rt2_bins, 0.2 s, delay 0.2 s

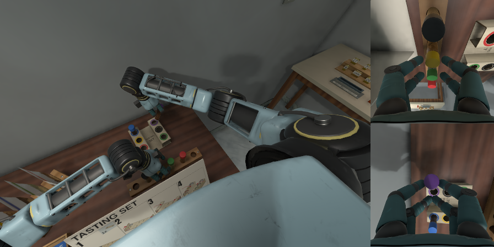R 547 -157 920, 11 -26 -96, -99 -3 -10, 22, tips 18 -20 131, 19 18 131, -19 6 130, -19 -6 130. L 314 -57 886, -1 -34 -94, 100 -4 0, 33, tips 19 25 131, 19 -24 131, -19 -24 131, -19 24 131. Base. Camera 113 -38 1472, 45 -29 -84, -54 -84 0

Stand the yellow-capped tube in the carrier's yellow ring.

0 128 138 127 110 131 145 240 128 128 128 128 128 128 128 128 128 128 128 128 128 128 128 128 128 128 179 128 128 128 128 128 128 128 128 128 128 128 128 128 128 128
